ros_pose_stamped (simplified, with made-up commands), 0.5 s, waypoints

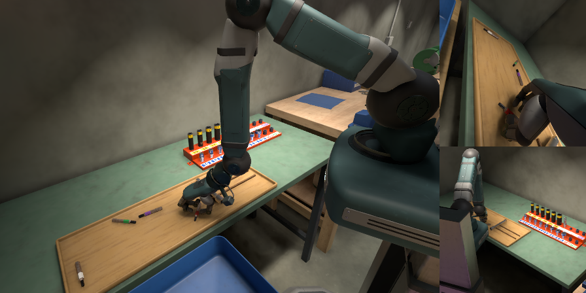R 486 126 12, 7 -5 -100, 94 34 5, 10, tips 17 29 107, 18 65 108, 6 43 74. Base. Camera 147 557 554, 44 -75 -49, -87 -49 -3
pose: {position: {x: 0.4864, y: 0.1260, z: 0.0119}, orientation: {x: 0.575, y: 0.817, z: 0.001, w: 0.042}}
gripper: {position: 0.0097}
thumb: {thumb_x: 0.0173, thumb_y: 0.0293, thumb_z: 0.1065}
index: {index_x: 0.0178, index_y: 0.0646, index_z: 0.1075}
middle: {middle_x: 0.0061, middle_y: 0.0433, middle_z: 0.0744}
base: {forward: 0.0000, left: 0.0000, turn_left: 0.000}

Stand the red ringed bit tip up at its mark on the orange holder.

pose: {position: {x: 0.4847, y: 0.1303, z: -0.0002}, orientation: {x: 0.568, y: 0.822, z: -0.002, w: 0.045}}
gripper: {position: 0.0052}
thumb: {thumb_x: 0.0170, thumb_y: 0.0337, thumb_z: 0.1067}
index: {index_x: 0.0178, index_y: 0.0596, index_z: 0.1084}
middle: {middle_x: 0.0061, middle_y: 0.0435, middle_z: 0.0747}
base: {forward: 0.0001, left: 0.0000, turn_left: 0.001}
